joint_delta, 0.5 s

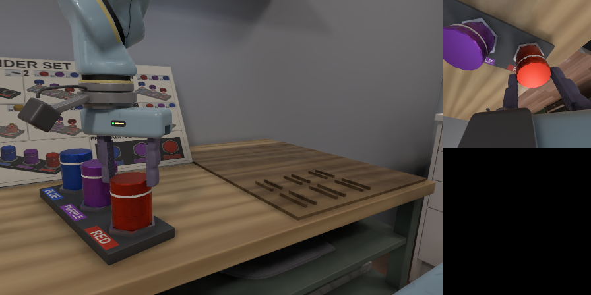R joints -64 44 -33 97 15 56 44, 457 361 89, 0 0 -100, -66 -75 0, 50. Torso joints 505. Base. Camera 73 430 206, 83 -51 -21, -52 -85 2

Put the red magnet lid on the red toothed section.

R502501501497500501499515
